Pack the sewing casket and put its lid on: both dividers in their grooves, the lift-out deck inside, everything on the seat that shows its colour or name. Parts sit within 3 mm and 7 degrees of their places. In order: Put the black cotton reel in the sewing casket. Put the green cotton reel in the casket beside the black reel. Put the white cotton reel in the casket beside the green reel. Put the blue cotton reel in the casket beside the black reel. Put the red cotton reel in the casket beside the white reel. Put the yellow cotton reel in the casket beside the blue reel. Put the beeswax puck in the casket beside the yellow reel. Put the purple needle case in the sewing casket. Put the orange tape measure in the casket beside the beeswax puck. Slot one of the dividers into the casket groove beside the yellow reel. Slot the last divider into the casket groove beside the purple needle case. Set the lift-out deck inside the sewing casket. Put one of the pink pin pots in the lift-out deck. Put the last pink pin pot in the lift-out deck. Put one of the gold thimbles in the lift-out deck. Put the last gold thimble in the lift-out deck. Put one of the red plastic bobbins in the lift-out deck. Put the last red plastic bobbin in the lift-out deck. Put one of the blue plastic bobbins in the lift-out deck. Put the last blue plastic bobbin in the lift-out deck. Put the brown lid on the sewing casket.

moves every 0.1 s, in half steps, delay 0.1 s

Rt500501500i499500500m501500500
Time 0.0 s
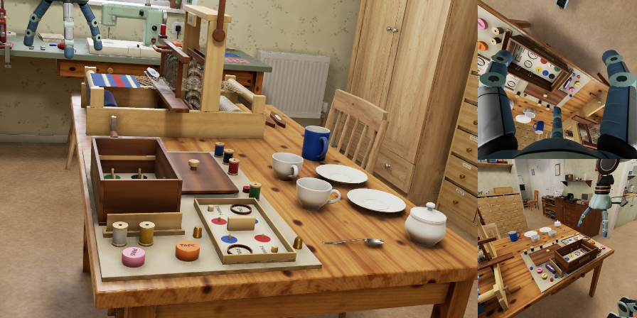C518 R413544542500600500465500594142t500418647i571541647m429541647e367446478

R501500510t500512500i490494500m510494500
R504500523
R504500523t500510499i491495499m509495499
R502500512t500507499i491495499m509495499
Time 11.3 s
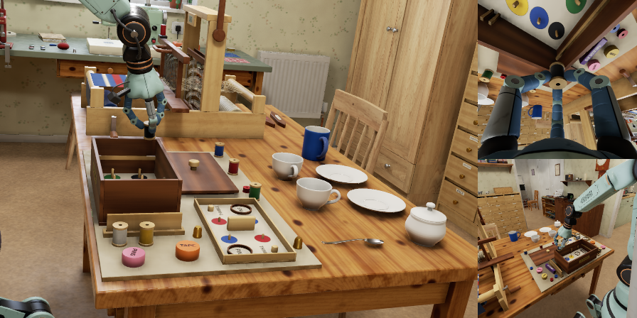C518 R453596575516594529461479590023t500480646i518510646m484510645e380485527

R487570488
R495552497
R499534498
R499518498
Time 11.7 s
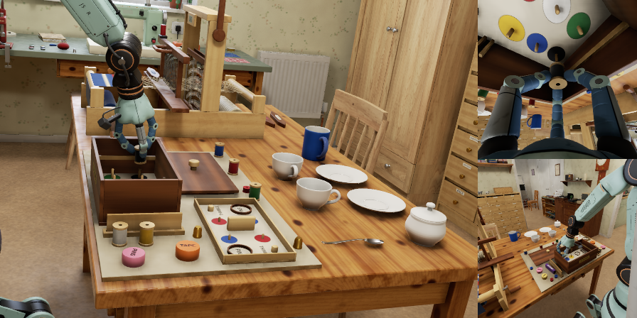C518 R451608573515595528461480590023t500480646i518510646m484510645e386487530

R500510500
hold
hold
hold
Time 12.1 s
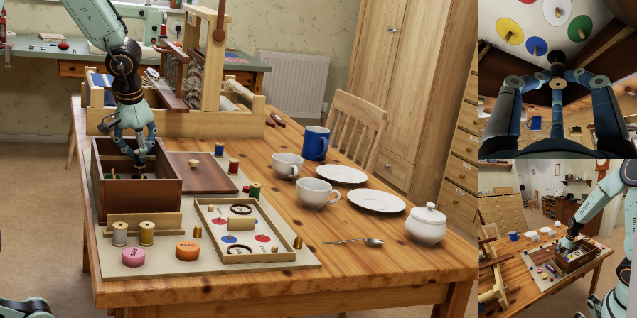C518 R451609573515595528461480590023t500480646i518510646m484510645e387487531

R500500500m512492493
R502504499501500504500
R502508499502500506500
R503508500t500509496i490491494m507495497
R500510500i489491494
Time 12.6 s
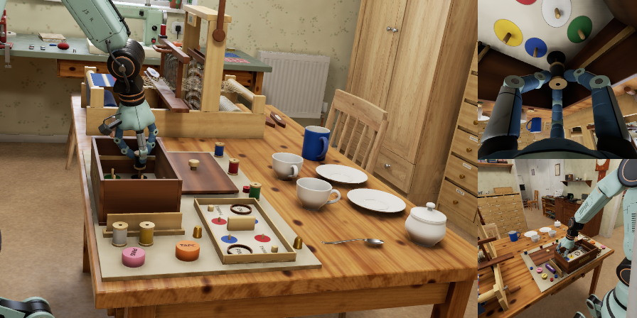C518 R451610573513595529462478590024t500480646i518510646m484509645e389488531

R500510500
R500510500m508494496
R500510500
R500510500
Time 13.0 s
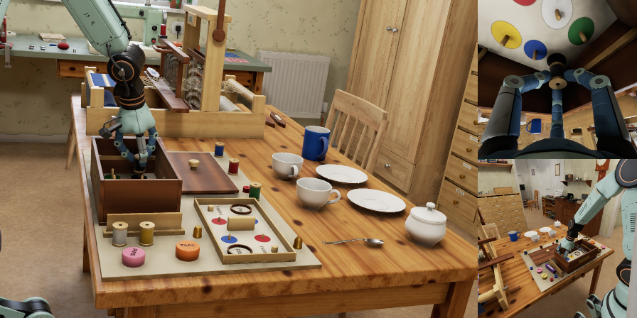C518 R451613573513595529462478590024t500480646i518510646m483509645e390488532

R500508500
R500510500
R500510500
R500510500
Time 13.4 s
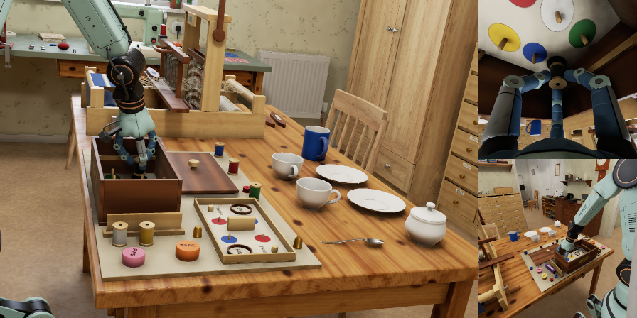C518 R451615573513595529462478590024t500480646i518510646m483509645e392489533

R500508500
R500508500
R499506498t501512495i487489493m511494495
R500504497t501513494i485488491m513492493
